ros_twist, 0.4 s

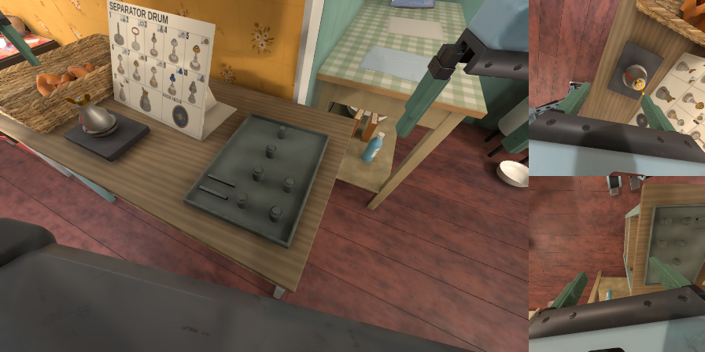R 431 -170 280, 0 0 -100, 0 100 0, 110. L 492 611 239, 0 0 -100, 100 -7 0, 90. Base. Camera 205 16 440, 57 13 -81, 22 -98 0

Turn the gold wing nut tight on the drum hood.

finished: true
